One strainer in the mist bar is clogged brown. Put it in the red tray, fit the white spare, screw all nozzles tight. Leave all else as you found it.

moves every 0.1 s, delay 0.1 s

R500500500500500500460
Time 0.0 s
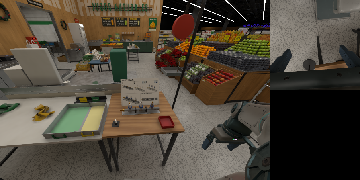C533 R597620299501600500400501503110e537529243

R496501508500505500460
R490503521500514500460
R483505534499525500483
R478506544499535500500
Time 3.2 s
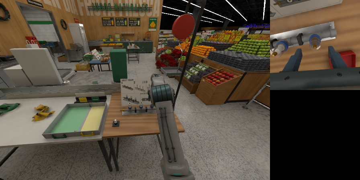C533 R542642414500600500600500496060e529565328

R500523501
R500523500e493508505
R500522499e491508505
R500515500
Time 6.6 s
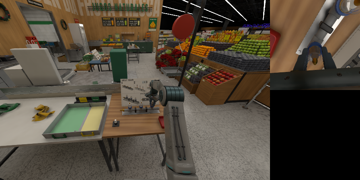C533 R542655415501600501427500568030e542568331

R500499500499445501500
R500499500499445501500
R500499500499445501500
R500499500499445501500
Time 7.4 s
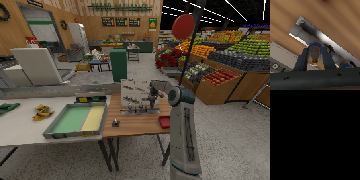C533 R542655415500600501447501415030e555571331

R499499500499445501500e515509502
R499499500499445501500
R499499500499445500500
R499499500499445501500
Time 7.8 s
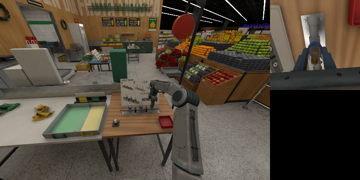C533 R542654415500600501528501404030e561573331

R499499499499445501500
R499499499499445500500
R499499499499445500500
R499499499499448501500
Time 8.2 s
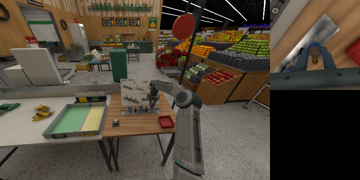C533 R542654415500600501590500456030e566577332

R499499499499461500500
R500499499499476500500e506507502
R500499499499489500500
hold
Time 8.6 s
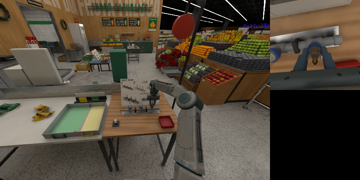C533 R542654415500600501600500503030e568579332

hold
R499499499499500500514
R499499499499500500511
hold
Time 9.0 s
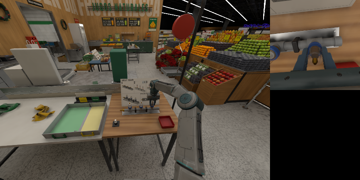C533 R542654415500600500600500506036e569579332

hold
R501501500500504500500
R500500500500523500500
R500500500500543500500
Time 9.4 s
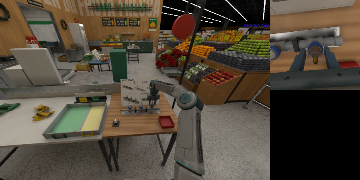C533 R542654415500600500600500504041e568579332

R500500500500553500500
R501499500500555499500
R500499500500555499500
R500499500500555499500
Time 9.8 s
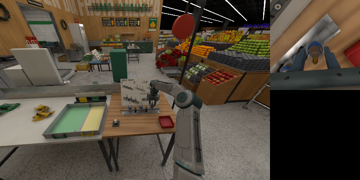C533 R542654415500600500577500436041e564576332

R500500499500555500500
R500500500500555500500e491495499
R501500500500555499500
R500500500500555499500
